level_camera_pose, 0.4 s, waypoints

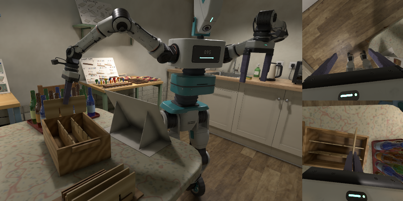R -442 290 895, -20 97 -16, -63 0 78, 4. L 477 121 813, 0 100 0, -92 0 -40, 128. Base. Camera 1250, 1 28 96, 100 -4 0
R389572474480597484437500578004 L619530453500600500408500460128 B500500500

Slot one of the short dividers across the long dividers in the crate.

R388593475480597484437500578000
